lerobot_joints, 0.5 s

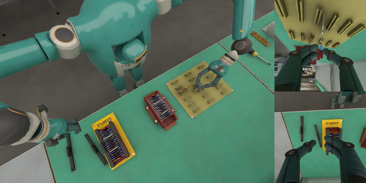R joints 80 104 -53 117 112 -98 -54, 342 -389 236, 0 0 -100, 0 100 0, 21, tips 0 -20 145, 12 18 147, -12 18 147. L joints 95 89 -106 105 -35 43 17, 442 259 87, 12 -64 -76, 97 25 -5, 12, tips 0 15 145, 12 -14 147, -12 -14 147. Torso joints 481. Base. Camera 501 -175 713, -32 17 -93, 53 85 -3
{"right_j1.pos": 79.6, "right_j2.pos": 103.8, "right_j3.pos": -52.7, "right_j4.pos": 116.6, "right_j5.pos": 112.0, "right_j6.pos": -97.6, "right_j7.pos": -53.6, "right_grip.pos": 17, "right_thumb_x.pos": 0.0, "right_thumb_y.pos": -20.0, "right_thumb_z.pos": 145.4, "right_index_x.pos": 11.5, "right_index_y.pos": 18.4, "right_index_z.pos": 146.7, "right_middle_x.pos": -11.5, "right_middle_y.pos": 18.4, "right_middle_z.pos": 146.7, "left_j1.pos": 94.6, "left_j2.pos": 88.9, "left_j3.pos": -105.8, "left_j4.pos": 104.8, "left_j5.pos": -35.1, "left_j6.pos": 42.7, "left_j7.pos": 16.8, "left_grip.pos": 9, "left_thumb_x.pos": 0.0, "left_thumb_y.pos": 15.1, "left_thumb_z.pos": 145.2, "left_index_x.pos": 11.5, "left_index_y.pos": -13.5, "left_index_z.pos": 147.0, "left_middle_x.pos": -11.5, "left_middle_y.pos": -14.0, "left_middle_z.pos": 146.5, "t1.pos": 481.0, "forward.pos": 0.0, "left.pos": 0.0, "turn_left.pos": 0.0}

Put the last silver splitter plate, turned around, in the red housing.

{"right_j1.pos": 79.6, "right_j2.pos": 103.8, "right_j3.pos": -52.7, "right_j4.pos": 116.6, "right_j5.pos": 112.0, "right_j6.pos": -97.6, "right_j7.pos": -53.6, "right_grip.pos": 17, "right_thumb_x.pos": 0.0, "right_thumb_y.pos": -19.9, "right_thumb_z.pos": 145.0, "right_index_x.pos": 11.5, "right_index_y.pos": 19.0, "right_index_z.pos": 146.2, "right_middle_x.pos": -11.5, "right_middle_y.pos": 19.0, "right_middle_z.pos": 146.2, "left_j1.pos": 92.0, "left_j2.pos": 87.5, "left_j3.pos": -105.6, "left_j4.pos": 104.0, "left_j5.pos": -34.7, "left_j6.pos": 40.8, "left_j7.pos": 14.9, "left_grip.pos": 10, "left_thumb_x.pos": 0.0, "left_thumb_y.pos": 14.5, "left_thumb_z.pos": 145.3, "left_index_x.pos": 11.5, "left_index_y.pos": -13.7, "left_index_z.pos": 147.0, "left_middle_x.pos": -11.5, "left_middle_y.pos": -14.3, "left_middle_z.pos": 146.7, "t1.pos": 481.0, "forward.pos": -0.1, "left.pos": 0.0, "turn_left.pos": 0.0}
